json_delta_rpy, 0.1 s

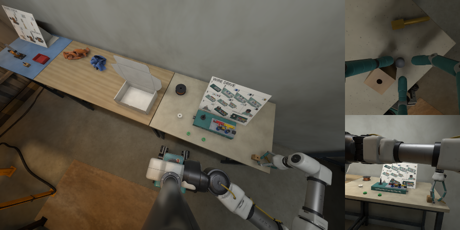R 211 -640 37, 0 0 -100, -100 -1 0, 33, tips 0 -23 199, 20 12 199, -19 11 199. Base. Camera 89 0 954, 35 8 -93, 21 -98 -1

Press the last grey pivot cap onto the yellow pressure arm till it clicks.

{"arm": {"position": {"x": -0.1, "y": -0.2, "z": -3.8}, "rotation": {"roll": 0.2, "pitch": -0.3, "yaw": 0.5}, "grip": 0.15, "thumb": {"thumb_x": 0.0, "thumb_y": -5.0, "thumb_z": 1.7}, "index": {"index_x": 6.0, "index_y": 3.9, "index_z": 2.4}, "middle": {"middle_x": -6.9, "middle_y": 3.8, "middle_z": 2.4}}}
